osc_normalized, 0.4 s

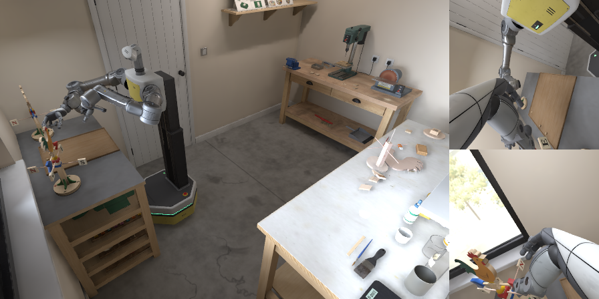R 686 18 1213, 36 82 -45, 91 -40 -1, 49, tips 13 18 134, 26 84 135, 7 84 135, -11 44 71. L 518 163 1274, 45 -27 -85, 46 89 -4, 26, tips 15 -22 122, 17 -80 124, 7 -47 80, -11 -44 71. Base. Camera 796 1778 2081, -53 -61 -59, -76 65 0

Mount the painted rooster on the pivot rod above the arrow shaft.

done
